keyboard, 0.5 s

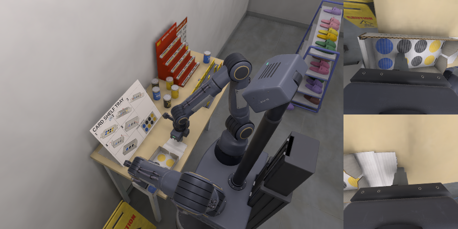R 27 1012 628, 2 100 4, 53 -5 85, 0. L -108 1009 414, 14 97 22, 51 -26 82, 0. Base. Camera 1851, -1 79 62, 100 2 0

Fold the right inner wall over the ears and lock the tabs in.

R> a2 r24 s4 k7 j4
